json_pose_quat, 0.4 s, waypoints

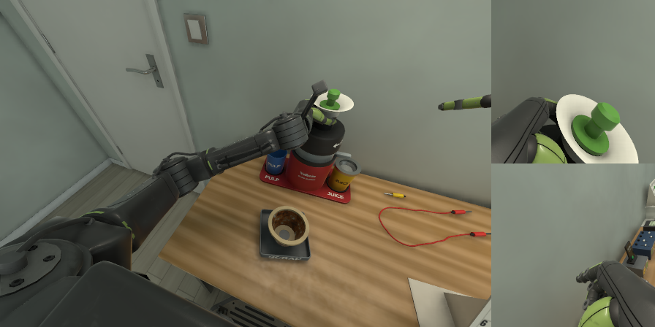R 553 -270 429, 77 27 -58, 33 -94 1, 72, tips 15 -12 123, 15 106 124, 6 44 74, -10 40 66, -21 39 59. L 642 -19 300, 60 -71 -37, -77 -64 -1, 52, tips 17 -13 124, 25 -80 126, 7 -81 125, -10 -43 56, -22 -41 51. Base. Head 21 47. Camera 97 28 614, 64 25 -73, 36 -93 0
{"right": {"position": [0.553, -0.270, 0.429], "rotation": [0.074, -0.876, -0.150, -0.453], "gripper": 0.072, "thumb": [0.015, -0.012, 0.123], "index": [0.015, 0.106, 0.124], "middle": [0.006, 0.044, 0.074], "ring": [-0.010, 0.040, 0.066], "little": [-0.021, 0.039, 0.059]}, "left": {"position": [0.642, -0.019, 0.300], "rotation": [0.233, 0.750, -0.354, 0.508], "gripper": 0.052, "thumb": [0.017, -0.013, 0.124], "index": [0.025, -0.080, 0.126], "middle": [0.007, -0.081, 0.125], "ring": [-0.010, -0.043, 0.056], "little": [-0.022, -0.041, 0.051]}, "base": [0.000, 0.000, 0.000], "head": [0.366, 0.818]}

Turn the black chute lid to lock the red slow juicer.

{"right": {"position": [0.553, -0.269, 0.429], "little": [-0.021, 0.040, 0.059]}, "left": {"position": [0.640, -0.020, 0.293], "rotation": [0.312, 0.687, -0.467, 0.460], "gripper": 0.038, "thumb": [0.017, -0.044, 0.117], "index": [0.023, -0.065, 0.124], "middle": [0.006, -0.065, 0.122], "little": [-0.021, -0.041, 0.052]}}
